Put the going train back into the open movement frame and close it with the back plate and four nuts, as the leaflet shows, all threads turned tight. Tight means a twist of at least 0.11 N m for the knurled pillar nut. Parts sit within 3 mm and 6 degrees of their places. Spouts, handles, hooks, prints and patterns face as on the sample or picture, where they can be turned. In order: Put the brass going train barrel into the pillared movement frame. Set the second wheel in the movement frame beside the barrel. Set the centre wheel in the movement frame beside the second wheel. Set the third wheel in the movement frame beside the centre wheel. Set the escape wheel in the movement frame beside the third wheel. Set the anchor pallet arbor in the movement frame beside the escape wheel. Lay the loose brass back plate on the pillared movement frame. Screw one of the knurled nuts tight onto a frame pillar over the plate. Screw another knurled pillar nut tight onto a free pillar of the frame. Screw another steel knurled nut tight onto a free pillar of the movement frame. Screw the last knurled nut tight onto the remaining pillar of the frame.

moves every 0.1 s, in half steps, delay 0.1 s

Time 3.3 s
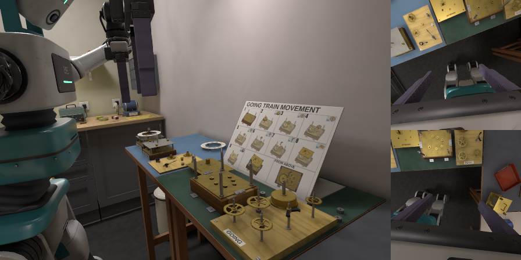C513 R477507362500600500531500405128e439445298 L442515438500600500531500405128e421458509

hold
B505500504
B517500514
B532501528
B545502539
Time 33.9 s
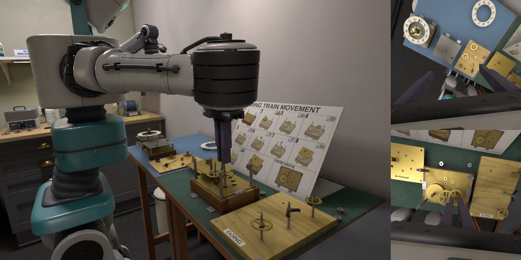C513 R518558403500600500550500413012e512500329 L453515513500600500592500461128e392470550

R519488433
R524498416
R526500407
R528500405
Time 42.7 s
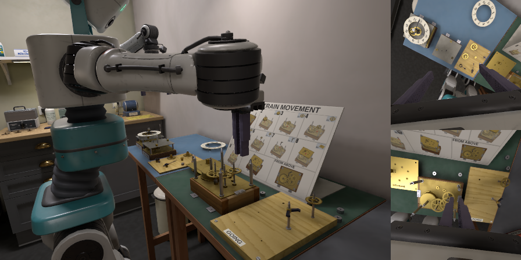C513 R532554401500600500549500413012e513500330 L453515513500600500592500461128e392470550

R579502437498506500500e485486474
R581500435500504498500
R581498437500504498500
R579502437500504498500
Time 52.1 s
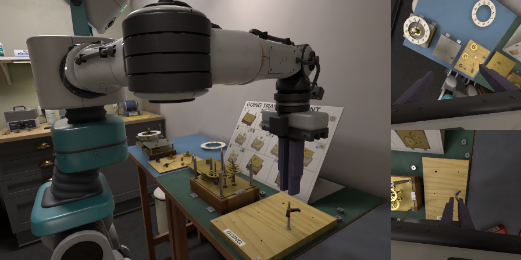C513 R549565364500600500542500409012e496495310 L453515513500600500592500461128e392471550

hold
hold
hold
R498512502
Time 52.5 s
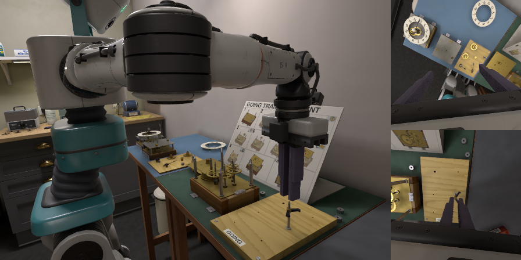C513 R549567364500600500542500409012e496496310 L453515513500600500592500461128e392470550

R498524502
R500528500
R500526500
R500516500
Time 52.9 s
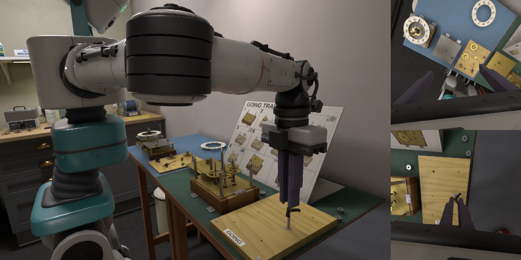C513 R549571364500600500542500409012e496496311 L453515513500600500592500461128e392470550

hold
hold
R500500500500500500488
hold
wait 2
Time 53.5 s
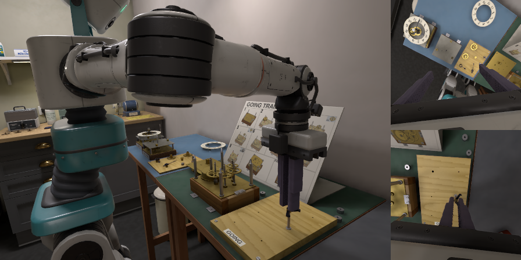C513 R549573364500600500542500409012e496497311 L453515513500600500592500461128e392470550

hold
hold
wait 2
R500490500
R500476500
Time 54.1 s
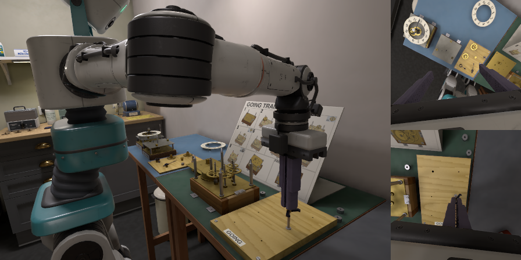C513 R549573364500600500542500409003e496497311 L453515513500600500592500461128e392470550

R500456500e499486496
R500436500
R500418500
R498406502
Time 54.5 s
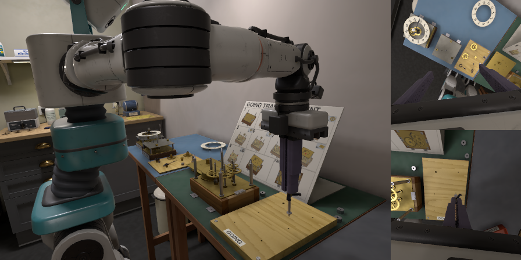C513 R549561364500600500542500409003e496494310 L453515513500600500592500461128e392470550

R494408511500502500500
R489422525500504500500
R479448547498506502500
R467472570498508502500
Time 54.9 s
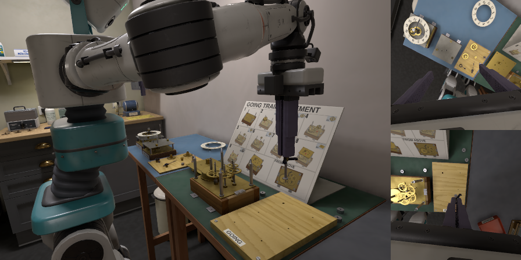C513 R547542368501600500540500408003e498493312 L453515513500600500592500461128e392470550

R462488585500512500500
R457496592502512500500
R455500592502512502500e543498551
R455500592500512502500
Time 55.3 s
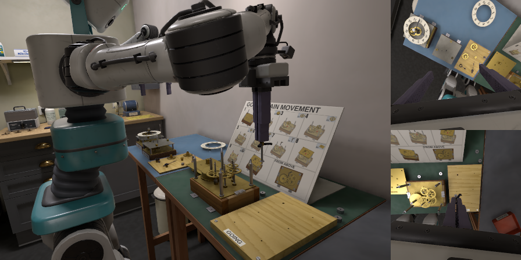C513 R538540387500600500532500405003e506494320 L453515513500600500592500461128e392470550

R457500594500512500500
R457502594502514500500
R458506588502512500500
R461514579502510502500
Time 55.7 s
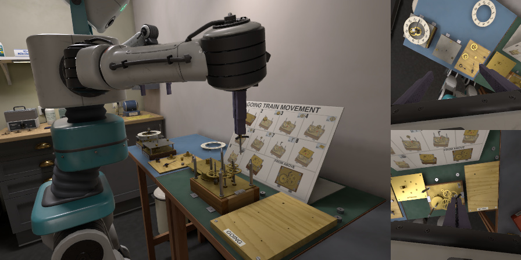C513 R529540408500600500523499403003e516494335 L453515513500600500592500461128e392470550

R471536561502508502500
R483556538500506500500
R491564518
R497562507e497518496
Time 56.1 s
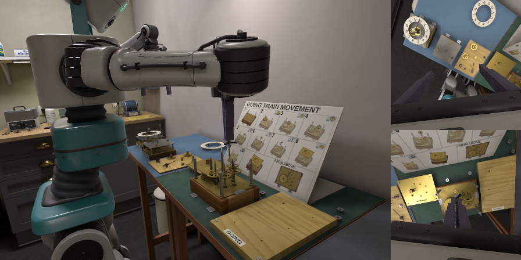C513 R523549419500600499518499402003e521497346 L453515513500600500592500461128e392470550

R500548500
R500532498
R500516500
hold
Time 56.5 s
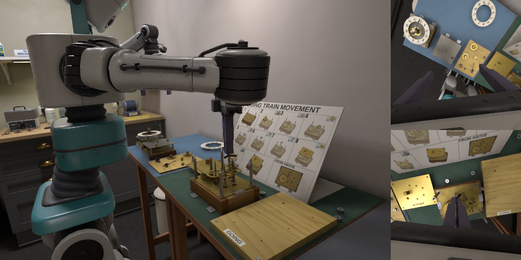C513 R523559420500600500517500402003e520501346 L453515513500600500592500461128e392470550

hold
R500506500
R500512498
R500514498
R500514500
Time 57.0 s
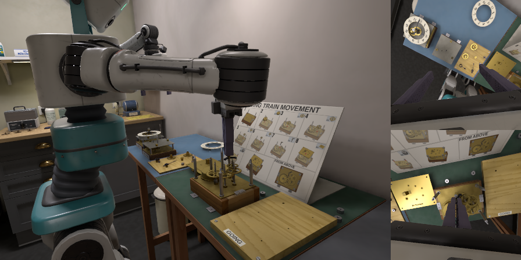C513 R523560420500600500518500402003e520502345 L453515513500600500592500461128e392470550

R500514500
R500510500
R500508500
R500508500
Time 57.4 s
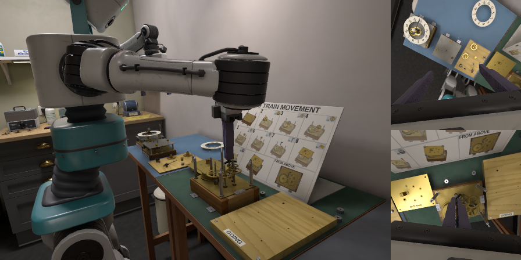C513 R523563420500600500518500402003e520503345 L453515513500600500592500461128e392470550

hold
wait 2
R500500500500500500510
R500500500500500500509
hold
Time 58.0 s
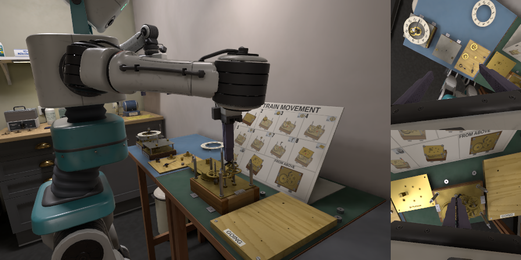C513 R523564420500600500518500402003e520503345 L453515513500600500592500461128e392470550

hold
hold
hold
hold
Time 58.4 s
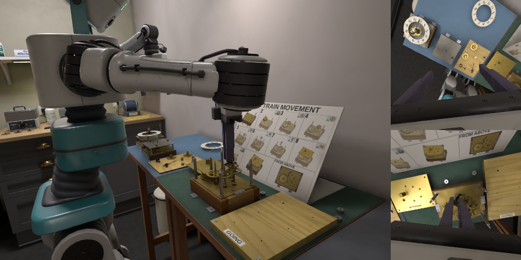C513 R523564420500600500518500402012e520503345 L453515513500600500592500461128e392470550

hold
R500488500
R500474500
R497460507
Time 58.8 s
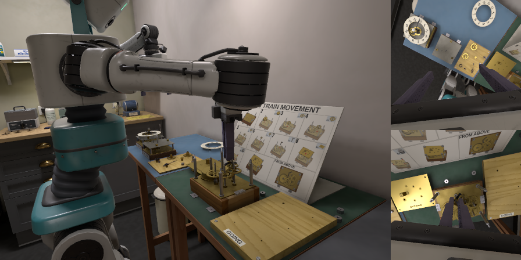C513 R523562420500600500518500402012e520503345 L453515513500600500592500461128e392470550

R493452516500498500503
R487464535500492500500
R481484557500486500506
R475496578500484500500
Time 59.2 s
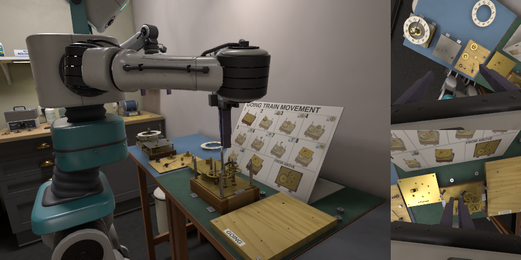C513 R521554425500600500522500402012e522500350 L453515513500600500592500461128e392470550

R467498592500480500509e514496591
R464500597500478500500
R466500596500480500503
R468506594502480500500
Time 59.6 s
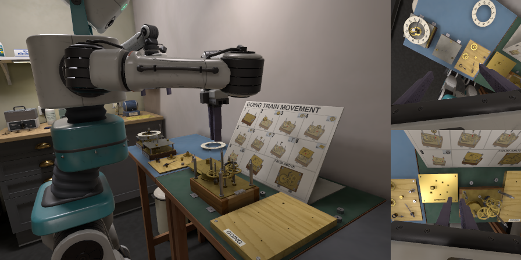C513 R514554446500600499536499407024e525500370 L453515513500600500592500461128e392470550

R468516588502480500500
R473538571502484500500
R481558551502490500500
R491572528502494500500
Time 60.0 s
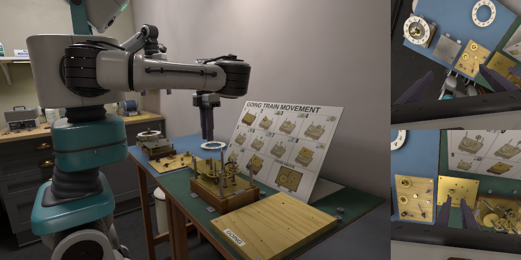C513 R508560463500600499548499412024e522502389 L453515513500600500592500461128e392470550

R496576511e494532499
R498560502e497522495
R500536498
R502516498
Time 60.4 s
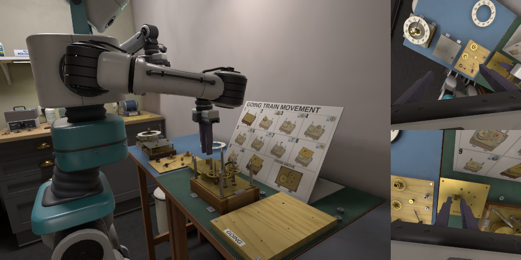C513 R507575466500600500550500413024e520509392 L453515513500600500592500461128e392470550

hold
hold
hold
R500508500
R500518500
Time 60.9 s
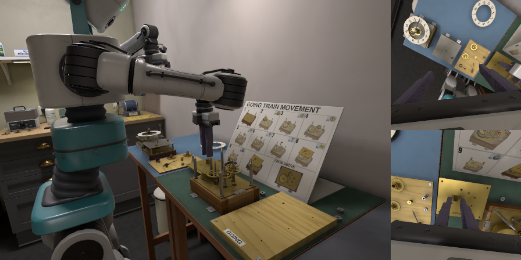C513 R507575466500600500550500413024e520509392 L453515513500600500592500461128e392470550

R500526500
R498530502
R498528500
R500520500
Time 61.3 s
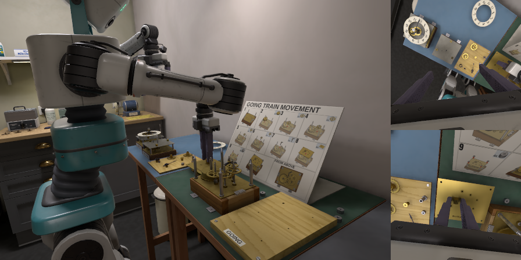C513 R507582466500600500550500413024e519512392 L453515513500600500592500461128e392470550

R502510500
hold
hold
R500500500500500500476
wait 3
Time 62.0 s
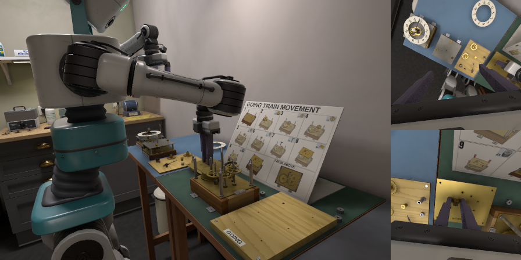C513 R507583466500600500550500413024e519513392 L453515513500600500592500461128e392470550

hold
hold
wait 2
R500488500
R500472500
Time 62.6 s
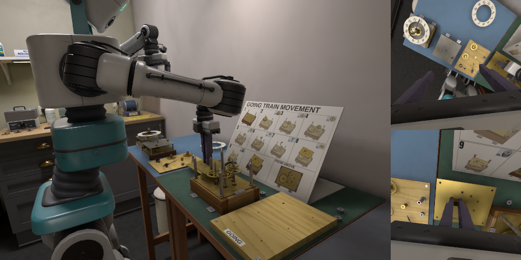C513 R507583466500600500550500413013e519513392 L453515513500600500592500461128e392470550

R500444500
R500420500
R500406502
R500406500e507450505
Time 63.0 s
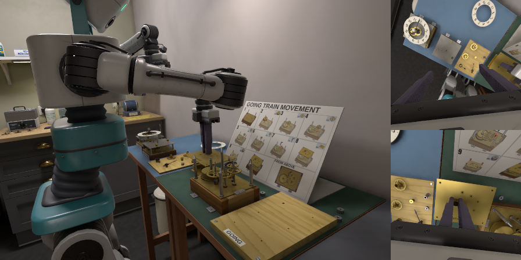C513 R507567466500600500550500413013e521506392 L453515513500600500592500461128e392470550

R500412492e508450498
R504424481
R508446460
R512468438
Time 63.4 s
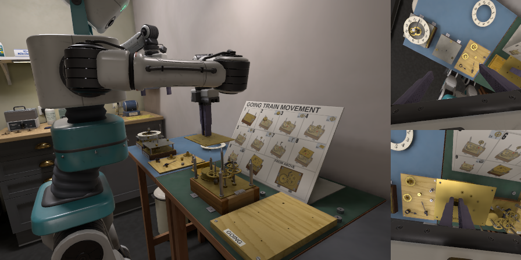C513 R508552463500600501550500413013e522499391 L453515513500600500592500461128e392470550

R515486422
R515496413
R517500409
R516498407
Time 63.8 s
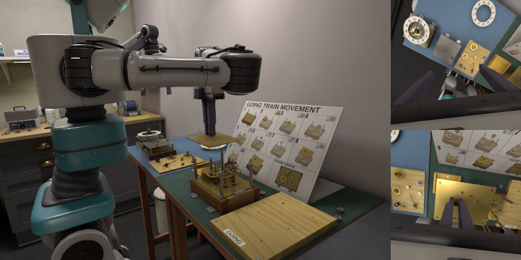C513 R511550445500600501550501413013e525499375 L453515513500600500592500461128e392470550

R517496409
R517498411e487496413
R514506426e485494423
R510514445
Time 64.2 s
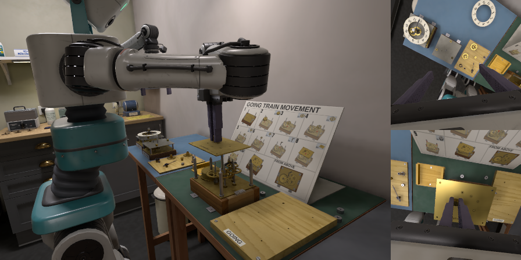C513 R515550425500600501550501413013e523499354 L453515513500600500592500461128e392470550

R504518469
R502518487
R502512498
hold
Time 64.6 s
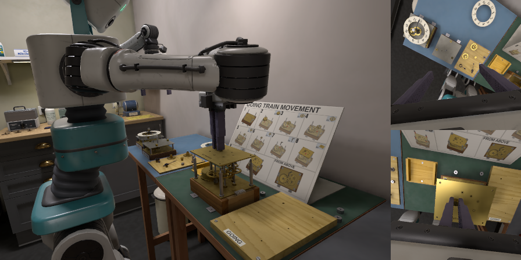C513 R515555419500600500550500413013e520500345 L453515513500600500592500461128e392470550

hold
hold
R498502498
R498508498
R500508500
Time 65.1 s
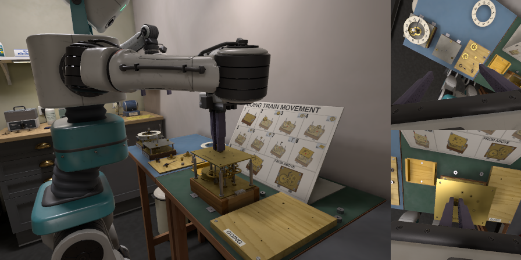C513 R516556419500600500550500413013e520500345 L453515513500600500592500461128e392470550

R500506500
R500504500
R500504500
R500506500
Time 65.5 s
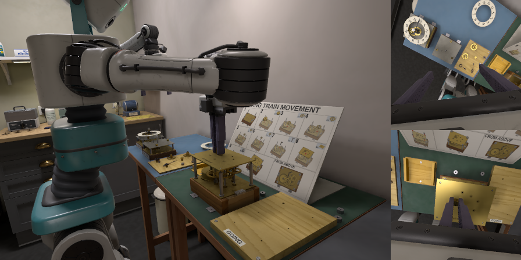C513 R515558419500600500550500413013e520501345 L453515513500600500592500461128e392470550

R500506500
R500504498
R500504498
hold
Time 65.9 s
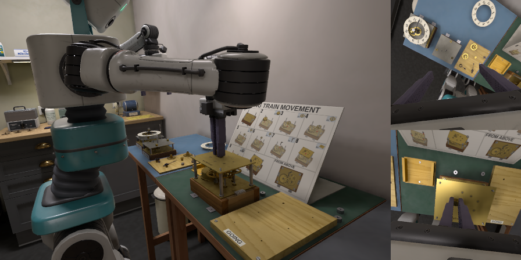C513 R516560419500600500550500413013e520502345 L453515513500600500592500461128e392470550

hold
hold
R500502500500500500513
hold
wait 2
